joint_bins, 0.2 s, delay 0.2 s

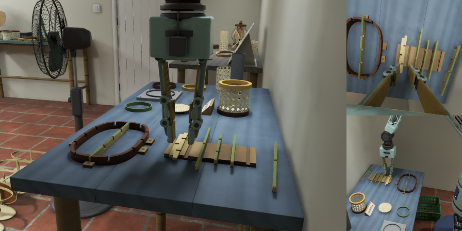R joints 3 42 113 0 25 -94, 741 -42 68, 2 0 -100, 100 1 2, 33. Torso joints 146. Camera 856 -691 310, -19 93 -30, 98 21 2

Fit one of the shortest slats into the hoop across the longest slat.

128 129 128 128 127 128 48 128
